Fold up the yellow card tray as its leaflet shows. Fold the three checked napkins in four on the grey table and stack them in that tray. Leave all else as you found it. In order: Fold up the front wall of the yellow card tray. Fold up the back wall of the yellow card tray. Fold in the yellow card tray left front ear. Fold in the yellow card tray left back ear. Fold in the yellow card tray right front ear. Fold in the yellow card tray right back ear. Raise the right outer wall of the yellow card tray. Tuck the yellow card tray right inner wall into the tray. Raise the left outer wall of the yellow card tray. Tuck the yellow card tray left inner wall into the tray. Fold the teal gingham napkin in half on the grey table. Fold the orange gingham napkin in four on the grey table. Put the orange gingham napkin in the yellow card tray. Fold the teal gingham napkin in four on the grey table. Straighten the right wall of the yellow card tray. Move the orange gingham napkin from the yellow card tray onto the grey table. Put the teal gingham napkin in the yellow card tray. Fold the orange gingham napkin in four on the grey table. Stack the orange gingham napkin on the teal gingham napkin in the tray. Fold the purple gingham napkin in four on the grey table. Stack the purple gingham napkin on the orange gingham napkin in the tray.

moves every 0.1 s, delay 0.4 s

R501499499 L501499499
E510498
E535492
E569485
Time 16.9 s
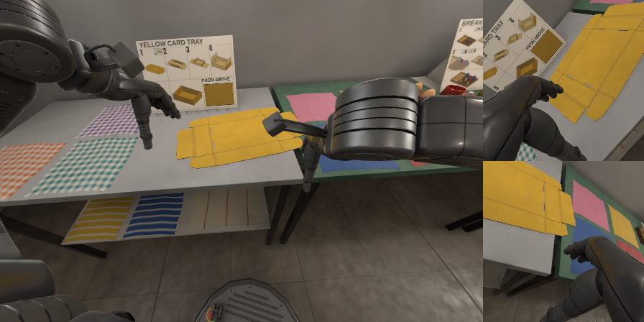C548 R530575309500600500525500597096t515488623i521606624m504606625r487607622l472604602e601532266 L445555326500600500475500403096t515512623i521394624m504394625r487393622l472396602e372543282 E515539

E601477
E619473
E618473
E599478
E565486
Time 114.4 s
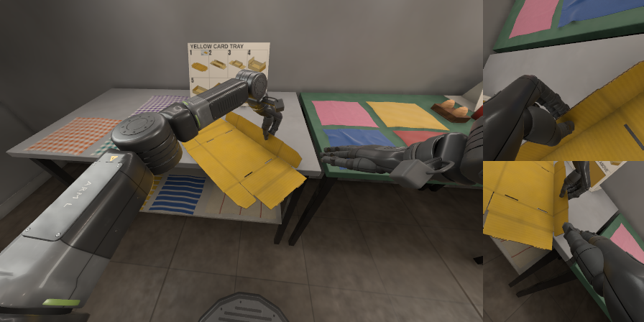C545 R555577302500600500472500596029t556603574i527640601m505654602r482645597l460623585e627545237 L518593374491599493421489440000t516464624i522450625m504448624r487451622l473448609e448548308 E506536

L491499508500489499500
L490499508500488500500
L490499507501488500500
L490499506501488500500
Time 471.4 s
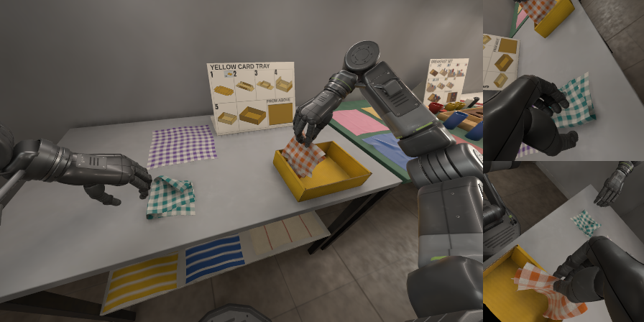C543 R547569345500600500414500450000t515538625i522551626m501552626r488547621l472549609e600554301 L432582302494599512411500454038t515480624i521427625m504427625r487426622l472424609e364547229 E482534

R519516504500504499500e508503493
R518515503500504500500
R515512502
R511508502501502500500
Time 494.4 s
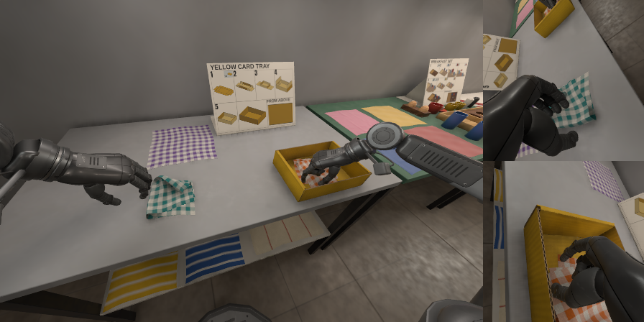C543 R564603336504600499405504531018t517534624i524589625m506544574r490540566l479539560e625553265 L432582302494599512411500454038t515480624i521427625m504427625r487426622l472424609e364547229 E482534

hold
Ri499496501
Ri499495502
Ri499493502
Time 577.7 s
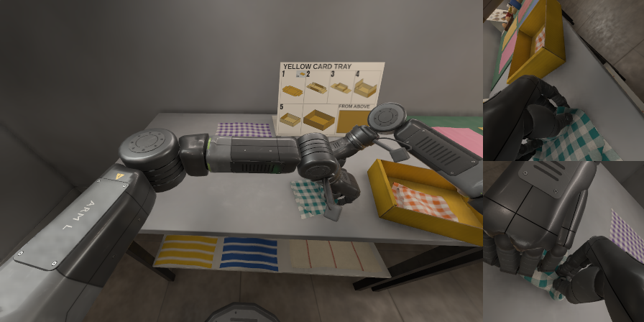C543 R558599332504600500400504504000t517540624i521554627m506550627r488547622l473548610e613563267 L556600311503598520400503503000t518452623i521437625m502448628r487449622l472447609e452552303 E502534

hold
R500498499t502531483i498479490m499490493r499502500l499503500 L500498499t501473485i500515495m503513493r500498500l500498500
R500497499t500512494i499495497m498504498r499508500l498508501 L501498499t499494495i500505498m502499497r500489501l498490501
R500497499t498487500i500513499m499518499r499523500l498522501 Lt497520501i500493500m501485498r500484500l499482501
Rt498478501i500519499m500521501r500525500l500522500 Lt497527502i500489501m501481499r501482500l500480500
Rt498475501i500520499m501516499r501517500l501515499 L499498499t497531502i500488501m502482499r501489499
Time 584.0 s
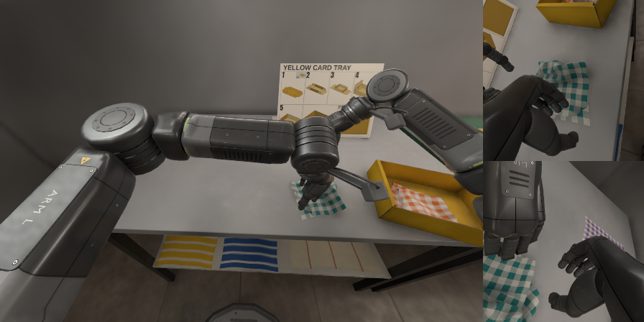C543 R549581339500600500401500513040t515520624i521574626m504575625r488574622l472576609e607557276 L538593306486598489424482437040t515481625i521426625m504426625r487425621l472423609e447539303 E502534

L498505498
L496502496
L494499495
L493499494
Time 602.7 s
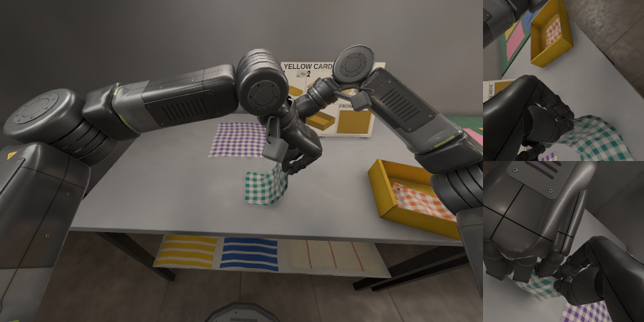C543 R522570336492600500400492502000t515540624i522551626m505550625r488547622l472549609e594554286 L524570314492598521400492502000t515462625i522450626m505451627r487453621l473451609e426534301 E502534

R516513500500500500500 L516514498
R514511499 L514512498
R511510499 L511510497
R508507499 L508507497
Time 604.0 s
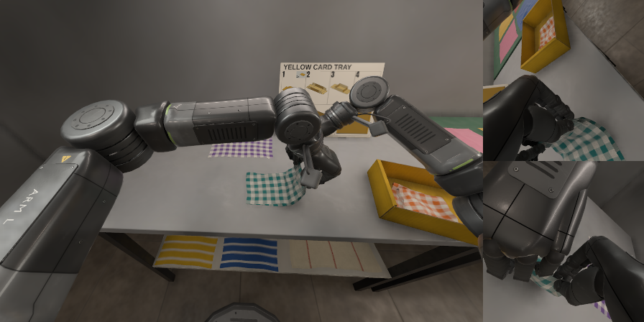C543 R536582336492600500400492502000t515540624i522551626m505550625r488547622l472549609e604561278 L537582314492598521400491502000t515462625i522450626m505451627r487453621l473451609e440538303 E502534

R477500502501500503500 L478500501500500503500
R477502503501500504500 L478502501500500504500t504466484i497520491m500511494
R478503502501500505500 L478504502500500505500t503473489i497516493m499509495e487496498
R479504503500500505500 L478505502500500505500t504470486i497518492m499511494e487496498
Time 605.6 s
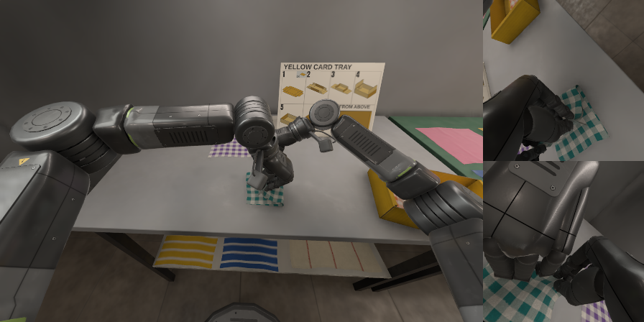C543 R509590339473596500404473501000t515540624i522551626m505550625r488547622l472549609e592571285 L511590317474594521404473502000t514461625i521450626m502452626r487453621l473451609e423539302 E502534

Lt505463481i496520490m500512493
Lt505461479i495522489m500513493
Li496523488
hold
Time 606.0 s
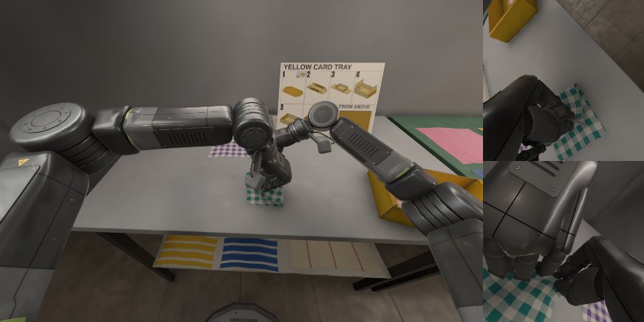C543 R508591339472596500404472502000t515540624i522551626m505550625r488547622l472549609e592572285 L510591318473594521404472502000t515462625i523451625m506451627r487453621l473451609e423539302 E502534

Lm503512493
R499500499
Re500496499 L499500499
R500500500e499493498 Le501497498
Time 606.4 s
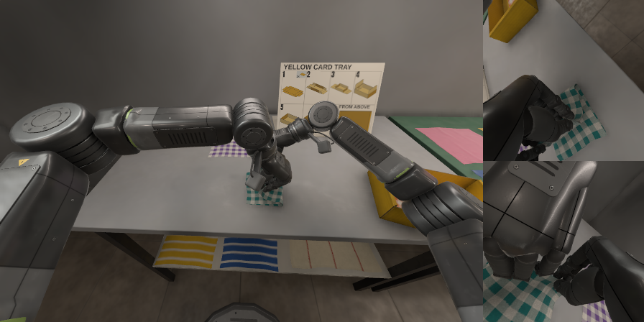C543 R508591339472596500404472502000t515540624i522551626m505550625r488547622l472549609e592571285 L510591317473594521404472502000t514461625i522450626m502452626r487453621l473451609e423539302 E502534

R500499500e497490496 Le501494497
Re495490495 Le502492496
Re494488494 Le502490495
Re494487494 Le502490495
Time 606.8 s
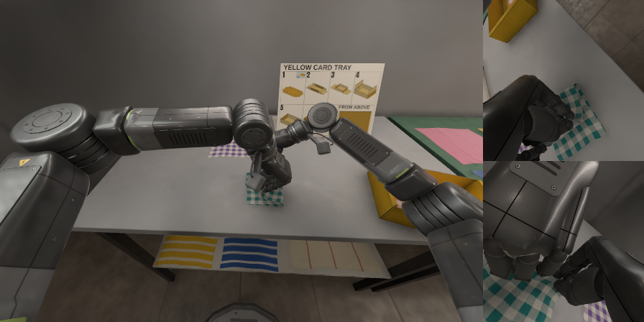C543 R508592339472596500404472502000t515540624i522551626m505550625r488547622l472549609e592572285 L510592318473594521404472502000t514460625i522450626m504451627r487453621l473451609e423540302 E502534

Re493487494 Le502490495
R500500500e493487494 Le503490495
Re493488494 L500500499e502490495
Re494490496 L500499498e502492496
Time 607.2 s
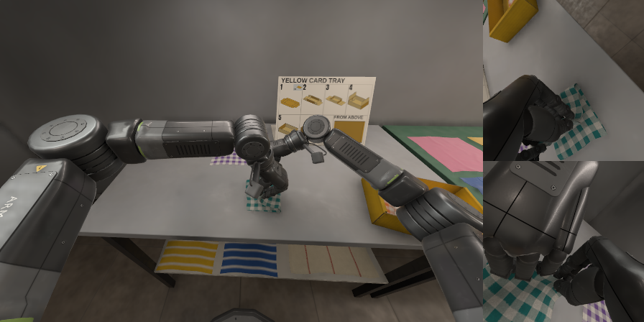C541 R509599344472596500404472502000t515540624i522551626m505550625r488547622l472549609e592575287 L510600322473594521404472502000t514460625i522450626m504451627r487453621l473451609e423544305 E502534

R499499500e496492497 Le502495497
Re497495499
hold
hold
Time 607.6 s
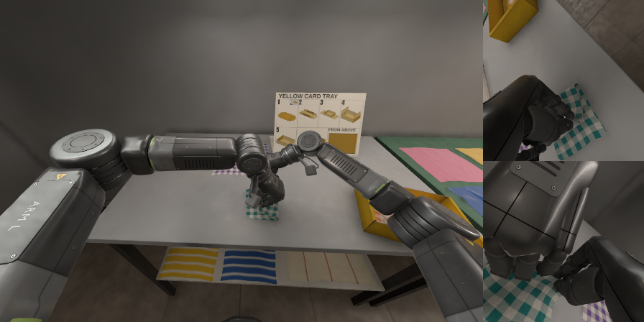C539 R509609349472596500404472502000t515540624i522551626m505550625r488547622l472549609e590580290 L511609327473594521404472502000t514460625i522450626m504451627r487453621l473451609e424549308 E502534

hold
hold
R499499500 L498499499500500501500
R497501500501500501500 L496501499500500502500
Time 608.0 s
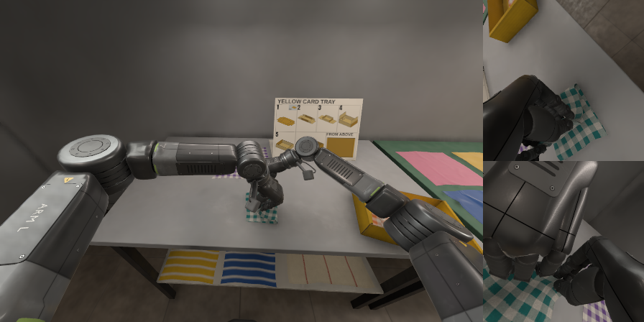C538 R509612350472596500404472502000t515540624i522551626m505550625r488547622l472549609e589580290 L511612329473594521404472502000t514460625i522450626m504451627r487453621l473451609e425550308 E502534

R495504500501500503500 L495503499500500503500
R493505500500500504500 L494505499500500503500
R493507500500500504500 L493507499500500504500
R493507500500500504500 L492508500500500504500
R495509500501500504500 L495509499501500504500m501513492
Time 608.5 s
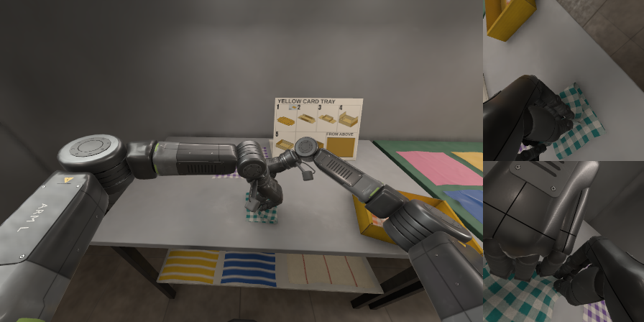C538 R508613350471596500404471502000t515540624i522551626m505550625r488547622l472549609e588581290 L510613329472594521404471502000t514460625i522450626m504451627r487453621l473451609e425550308 E502534

R497509500 L498510499
R500509499 L501510499
R502508499 L502509499t506462479
R503507499 L503507499
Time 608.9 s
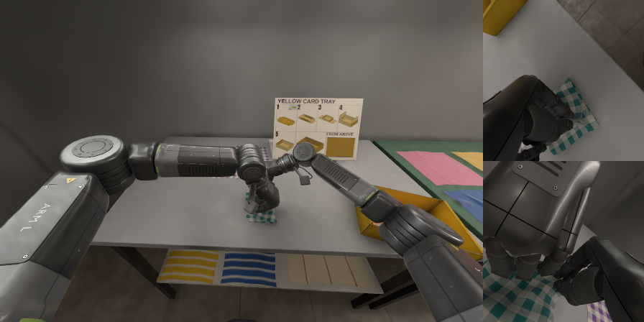C538 R506616350466594500406466502000t515540624i522551626m505550625r488547622l472549609e587584289 L507616329467592521406466502000t514460625i522450626m504451627r487453621l473451609e425551308 E502534

R502505500 L502505499
R501502499
R500500499
hold
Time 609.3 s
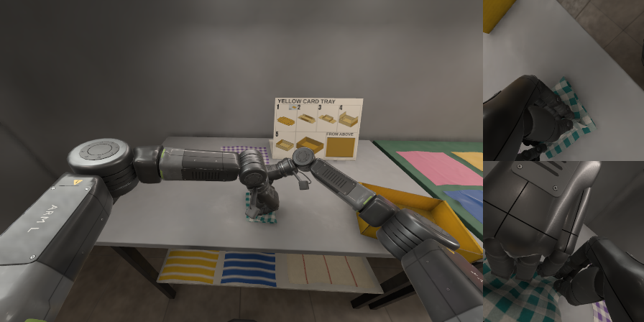C538 R506620350465594501406465502000t515540624i522551626m505550625r488547622l472549609e587587288 L507620329465591521407464502000t514460625i522450626m504451627r487453621l473451609e426553308 E502534

Lt505464481i496522489m501512493
Lt506463480
Rt504530485i497480491m500492496r500502500l500502500 Lt505468483i497519491m501509494r500498501l499498501
R499500499500500498500t502511495i499496497m499505499r500508500l498509501 L499499498500499498500t503487493i499503497m499495498r499488502l498491502
R498500499500500496500t500489500i499515500m499519501r499520502l499521501 L498500498500499496500t501511499i499484500m498484499r499478501l498480501
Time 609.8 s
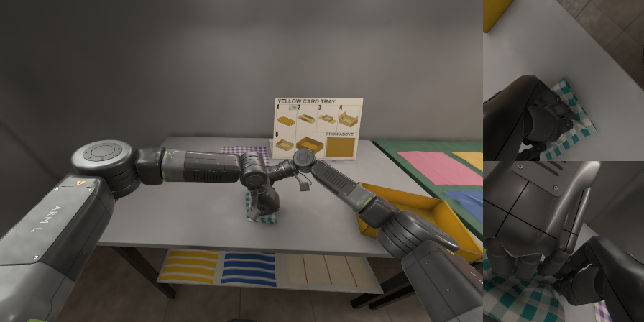C538 R506621351465594501406465502000t515540624i522551626m505550625r488547622l472549609e587588288 L508621329466591521407464502000t514460625i522450626m504451627r487453621l473451609e427554309 E502534

R497500500500500494500t500480501i499521499m500523501r500522501l500521500 L497500499500500494500t501520500i499479499m499480500r500477500l500477500
R496499500500500493500t500476502i499521499m500517500r500515500 L497500500500500493500t501524501i499479499m500485499r501485499l501486499
R497499499500500492500t500487501i500512500r501508499l501508499 L497499500500500492500t500514501i500489500m500490500r501493499l501492499
R497500498500500491500t500496500i500503500r500505499l501504499 L497500499500500491500t500504500l501496499
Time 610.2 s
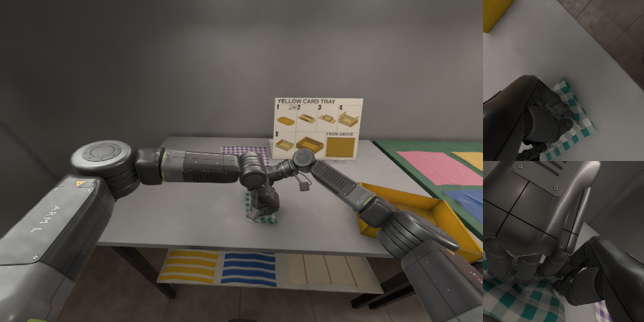C538 R506621350466594501406466502000t515541623i522553626m504553625r488552621l471555610e587587288 L508621329467592521406466501000t514459623i522447626m505447626r487446623l471446610e427554309 E502534

R497500498500500491500t500501500 L497500499500500491500
R496500499500500492500l501501500 L497501499500500491500t500499500e483506495
R496499499500500492500 L496500500500500492500
R497499499500500492500 L496500499500500492500
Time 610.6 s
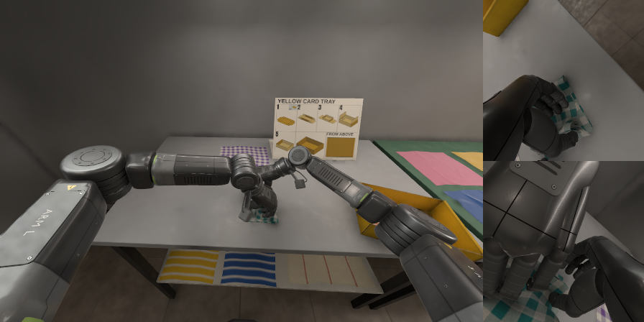C538 R506622351476597500403476502039t515520624i521574625m504573625r488571622l472574609e585585290 L508622329476595521403475501038t515481624i521426625m504428625r487427622l472427610e422556308 E502534

R497499499500500492500 L497500499500500492500
R498499499500500493500 L497499499500500493500i500501500
R498499499500500494500 L498499499500500495500
L499499499500500497500
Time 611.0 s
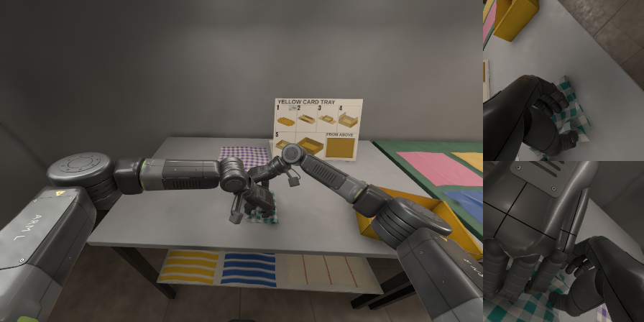C538 R505623351487599500401487502038t515521624i521573625m504573625r487574621l473575609e583581293 L507623329487597521401487502038t515480624i521426625m504427626r487427622l472424609e415559306 E502534

R499499499
hold
hold
hold
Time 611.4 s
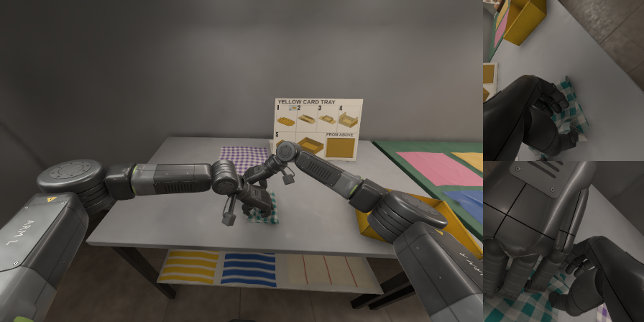C538 R505623351496600500400496502037t515521624i521573625m504573625r487574621l473575609e581578295 L506623329495598520400495502038t515480624i521427625m504427626r487427622l472424609e410562304 E502534

hold
R499498499 L499499499
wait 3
R499491498500500499500 L499495499
R500482498e501488503 L499490499500500499500
R503471498500500498500e504482503 L499483499
R509467498500501498500e507481502 L499480498500500499500
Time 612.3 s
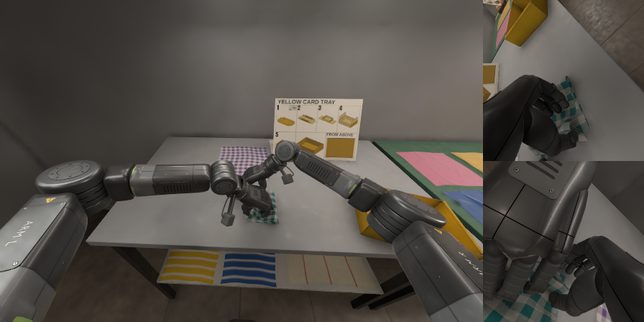C538 R505623351496600500400496502037t515521624i521573625m504573625r487574621l473575609e581578295 L506623329497598521400496502038t515480624i521427625m504427626r487427622l472424609e409563304 E502534

R519466497500502499500 L496478498500500499500
R530469497500503499500 L493478498
R536471496500504499500 L488479498500500499500
R538473496500504499500 L484481497
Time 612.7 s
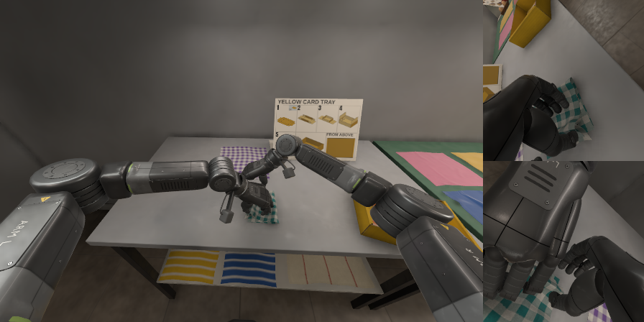C538 R505615350498600500400498502037t515521624i521573625m504573625r487574621l473575609e581574296 L506619329497598521400497502038t515480624i521427625m504427626r487427622l472424609e408561304 E502534

R539476495500504499500 L481484497500500499500
R540480494500505499500e526489484 L480485497
R541486492500505500500e527492482 L481487497500500499500
R543491491500504500500e527495479 L483487497
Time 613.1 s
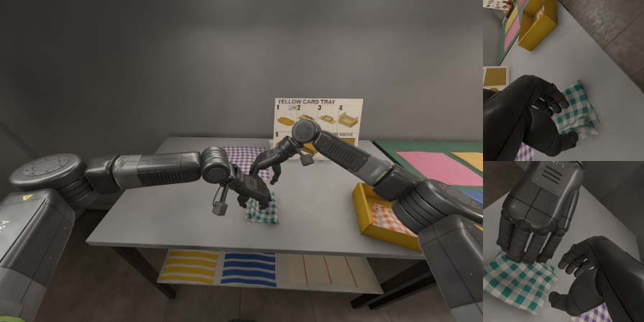C538 R517603349500600500400500507037t515521624i521573625m504573625r487574621l473575609e589568293 L502611329499598521400498502038t515480624i521427625m504427626r487427622l472424609e405557302 E502534

R545497489499504500500 L486490497
R545498489500504500500 L490491498
R544500489500505500500 L494496499
R544498489500505500500
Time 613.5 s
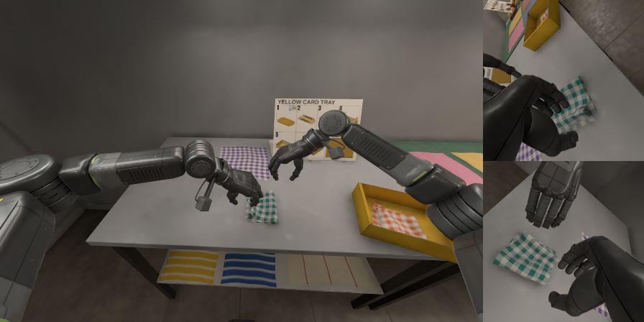C538 R534597347500600501401500513037t515521624i521573625m504573625r487574621l473575609e600564287 L495605328500598521400500502038t515480624i521427625m504427626r487427622l472424609e398555299 E502534

R544499489499504499500 L499499499
R544499489499504499500
R544498489500504500500e518495475
R543499489500505500500
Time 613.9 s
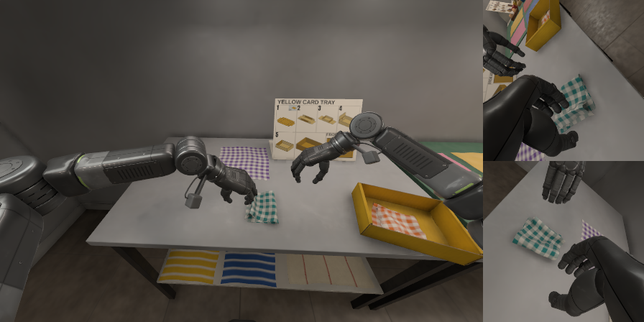C538 R551596343500600501402500519037t515521624i521573625m504573625r487574621l473575609e610565277 L491603328500598521400500502038t515480624i521427625m504427626r487427622l472424609e393554297 E502534

R544499489500505500500
R543499489500504499500
R543500489500504499500
R542502490500504500500
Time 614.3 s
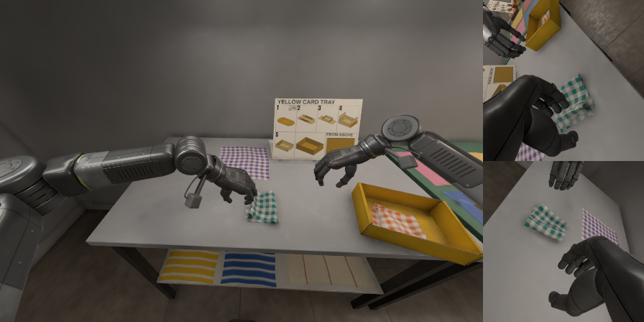C538 R569596339500600500403500525037t515521624i521573625m504573625r487574621l473575609e618564267 L491603328500598521400500502038t515480624i521427625m504427626r487427622l472424609e393554296 E502534

R536510492500503500500
R528520495500502500500
R518523497
R510519498
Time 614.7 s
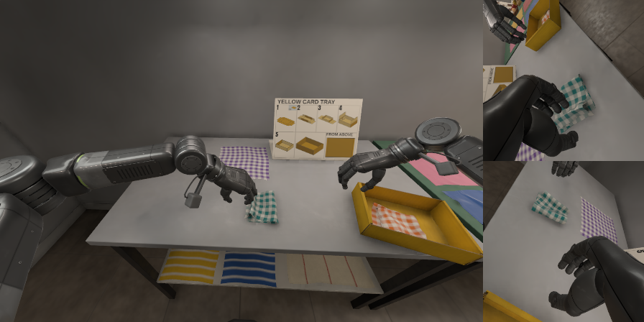C538 R587596335500600500405500531037t515521624i521573625m504573625r487574621l473575609e623563257 L491602328500598521400500502038t515480624i521427625m504427626r487427622l472424609e393554297 E502534

R504510499
R501503499500500499500
hold
hold
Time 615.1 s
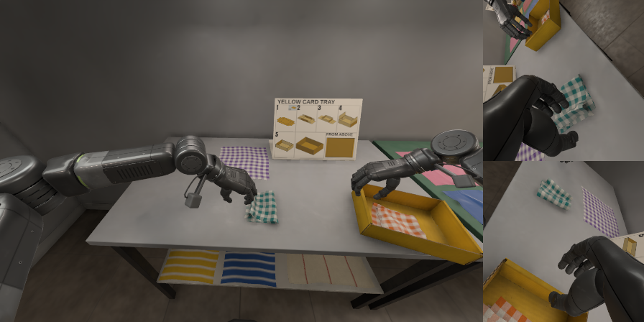C538 R598604333500600500406500533037t515521624i521573625m504573625r487574621l473575609e625564252 L491602328500598521400500502038t515480624i521427625m504427626r487427622l472424609e393554297 E502534

hold
hold
hold
R498498500
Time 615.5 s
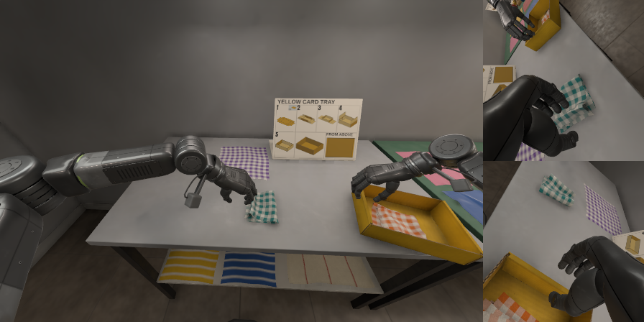C538 R599606333501600500406501533037t515521624i521573625m504573625r487574621l473575609e625565252 L491602328500598521400500502038t515480624i521427625m504427626r487427622l472424609e393554297 E502534

hold
hold
R499498499
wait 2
R499504499
R500510499
R500514499e500501499
R500513499
R500512499
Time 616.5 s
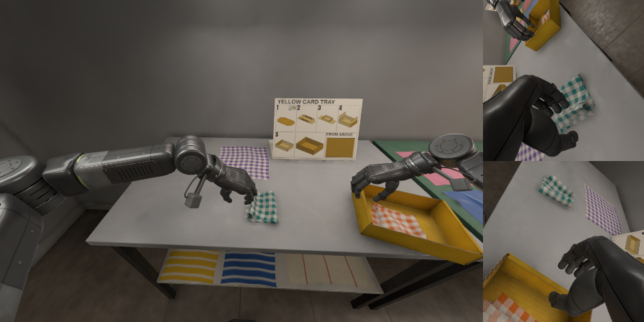C538 R598606333501600500406501533037t515521624i521573625m504573625r487574621l473575609e625565252 L491602328500598521400500502038t515480624i521427625m504427626r487427622l472424609e393554297 E502534

R500513498
R499508499
hold
hold
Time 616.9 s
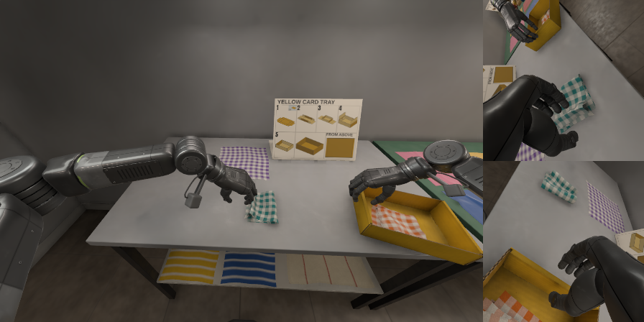C538 R599611333501600500406500533037t515521624i521573625m504573625r487574621l473575609e625566252 L491603328500598521400500502038t515480624i521427625m504427626r487427622l472424609e393554297 E502534

hold
Rt500505500i500495500m500496500r500495500l500495500
hold
Rt500505500i500495500m500496500r500495500l500495500
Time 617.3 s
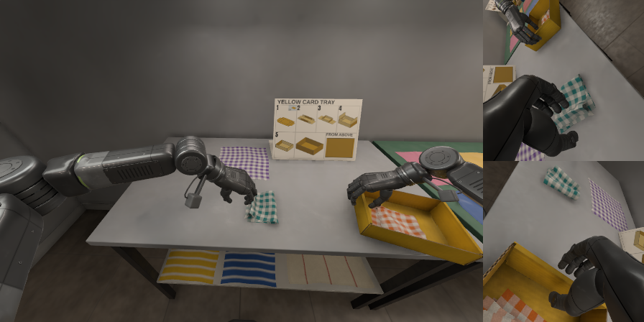C538 R599615333501600500406501533037t515521624i521573625m504573625r487574621l473575609e625567252 L491603328500598521400500502038t515480624i521427625m504427626r487427622l472424609e393554297 E502534

Rt500505500i500495500m500496500r500495500l500495500
Ri500495500m500496500r500495500l500495500
Rt500504500i500495500m500496500r500495500l500495500
Rt500504500i500495500m500496500r500495500l500495500
Rt499504500i500495500m500496500r500495500l500495500
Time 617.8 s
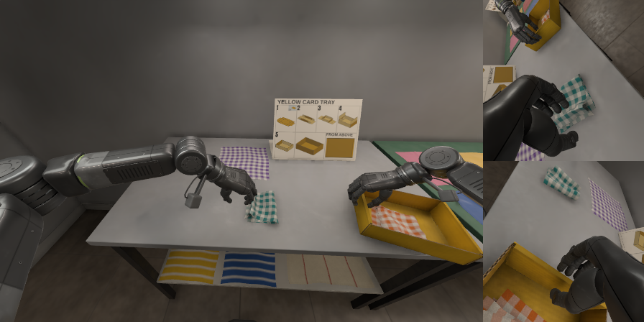C538 R599615333501600500406501533027t515526624i521568625m504569625r487569621l473570609e625567252 L491603328500598521400500502038t515480624i521427625m504427626r487427622l472424609e393554297 E502534

Rt499505500i500495500m500496500r500495500l500495500
Rt500505500i500495500m500496500r500495500l500495500
Rt500505500i500495500m500496500r500495500l500494500
Rt500503500m500495500r500495500l500494500
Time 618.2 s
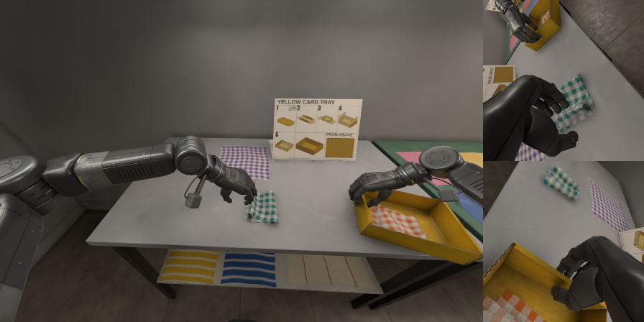C538 R599615333501600500406501533018t516530625i521562625m504564625r487563622l472564609e625567252 L491603328500598521400500502038t515480624i521427625m504427626r487427622l472424609e393554297 E502534

Rt500500499i500500499m500495500r500497500l500495500
Rt500500499i500500499m500495500r500500499
Rm500495500l501500500
Rt501508499i500497500m500501500r500499500l501499500
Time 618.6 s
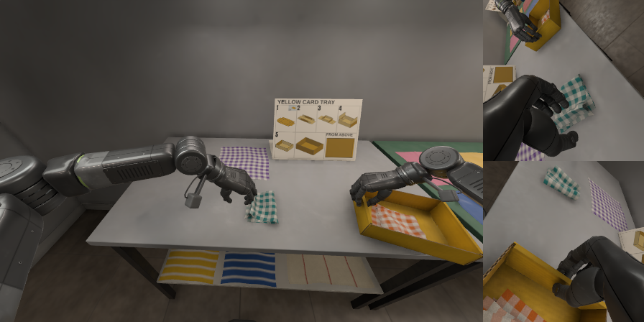C538 R599615333501600500406500533008t515535625i521557626m504559625r487557622l472557609e625567252 L491603328500598521400500502038t515480624i521427625m504427626r487427622l472424609e393554297 E502534

Rt501513497i500495499m500500499r501500500
Rt501516495i500493498m500499498r500499500
Rt501514496m500497498r500498499l500498499
Rt501513496r500499499
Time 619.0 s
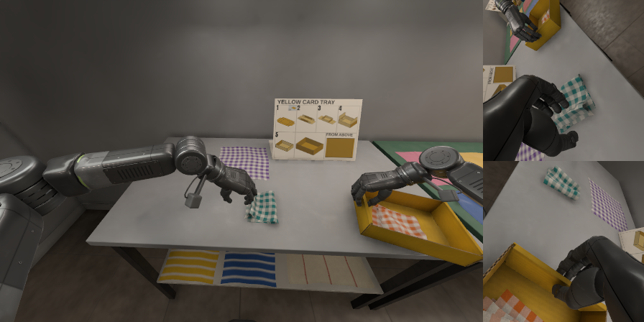C538 R599615333501600500406501533008t515533625i521557625m504554626r487556621l472554610e625567252 L491603328500598521400500502038t515480624i521427625m504427626r487427622l472424609e393554297 E502534

Rt501512496r500498499
Rr500499500l501499500
hold
hold
